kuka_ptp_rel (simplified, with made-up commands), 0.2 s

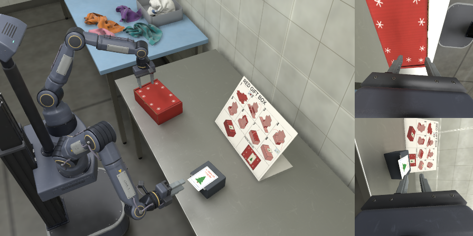R joints 38 31 -37 99 -81 -83 -52, 443 -545 919, 96 20 -20, 19 3 98, 30. L joints -21 40 -8 72 -15 73 -70, 548 110 932, 1 0 -100, -100 0 -1, 60. Torso joints 423. Base. Camera 139 -1249 2127, 27 63 -72, 90 -43 -3

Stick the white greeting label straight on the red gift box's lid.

R: PTP_REL {A1 1.36, A2 2.12, A3 0.53, A4 -0.99, A5 0.86, A6 -1.52, A7 -1.15}
L: PTP_REL {A1 0.04, A2 -0.08, A3 0.00, A4 0.11, A5 0.01, A6 -0.06, A7 -0.04}
